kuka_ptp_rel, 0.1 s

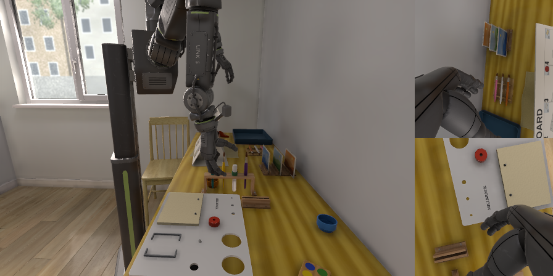R joints -18 124 -67 132 135 20 131, 215 -465 189, 78 15 -61, -57 -23 -79, 69, tips 12 -1 105, 20 80 105, 5 80 105, -8 34 55, -18 32 50. L joints 133 37 -113 128 -84 68 -155, 403 102 440, 6 47 -88, -56 74 36, 81, tips 13 10 103, 18 -89 104, 3 -90 105, -11 -90 102, -24 -88 86. Torso joints 847. Base. Camera -5 -990 406, 28 93 -25, 96 -29 0

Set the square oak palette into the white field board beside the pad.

R: PTP_REL {A1 3.86, A2 0.29, A3 -1.46, A4 -1.99, A5 -4.58, A6 -3.72, A7 0.08}
R: GRIP(69.4)
